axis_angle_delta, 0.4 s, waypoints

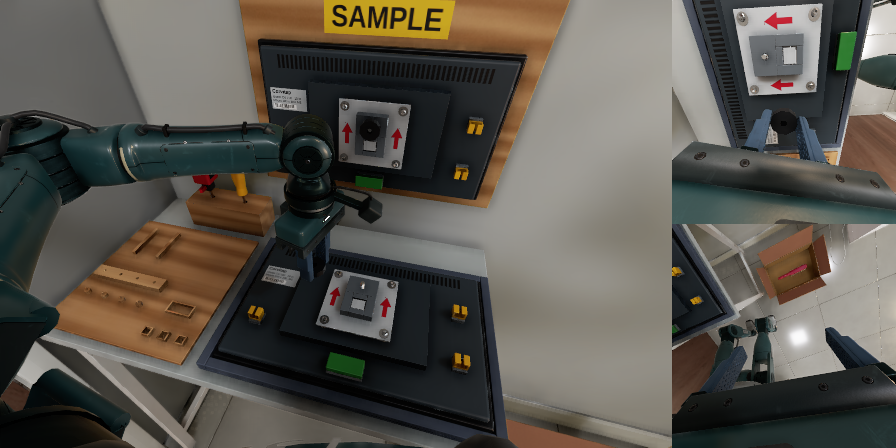R 305 -325 317, 0 -1 -100, 0 -100 1, 110. L 409 207 139, -1 0 -100, -99 12 1, 35. Base. Head 24 41. Camera 106 34 529, 69 31 -66, 41 -91 0

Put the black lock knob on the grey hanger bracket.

right position: 0.0 0.0 0.0; rotation: 0.92 -0.40 -0.01 0.4
left position: 3.4 -7.1 -1.8; rotation: 0.00 -0.04 1.00 9.3; gripper: 3.0
base: 0.0 0.0 0.0
